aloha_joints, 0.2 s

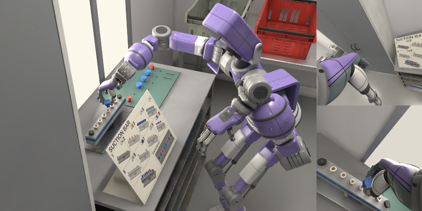R joints 124 50 -102 91 56 -79 89, 619 -309 939, 0 0 -100, 75 -67 0, 24, tips 15 28 124, 24 68 125, 6 67 125, -10 43 56. L joints 112 69 -26 103 80 -115 23, 434 388 1221, 0 0 -100, -100 0 0, 96, tips 15 12 123, 21 -106 124, 4 -106 125, -13 -107 122. Torso joints 396. Base. Camera 911 1103 2033, -29 -73 -62, -93 37 0
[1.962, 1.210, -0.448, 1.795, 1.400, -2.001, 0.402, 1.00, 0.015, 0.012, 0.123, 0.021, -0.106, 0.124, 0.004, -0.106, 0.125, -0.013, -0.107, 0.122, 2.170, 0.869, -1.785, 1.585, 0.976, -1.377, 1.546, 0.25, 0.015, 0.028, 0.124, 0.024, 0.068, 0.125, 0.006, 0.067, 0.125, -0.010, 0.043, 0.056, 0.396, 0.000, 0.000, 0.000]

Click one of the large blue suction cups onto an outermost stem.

[1.962, 1.211, -0.447, 1.794, 1.401, -2.001, 0.402, 1.00, 0.015, 0.012, 0.123, 0.021, -0.106, 0.124, 0.004, -0.106, 0.125, -0.013, -0.107, 0.122, 2.147, 0.693, -1.751, 1.396, 0.996, -1.390, 1.532, 0.10, 0.017, 0.050, 0.117, 0.023, 0.055, 0.123, 0.005, 0.057, 0.121, -0.010, 0.043, 0.056, 0.396, 0.000, 0.000, 0.000]
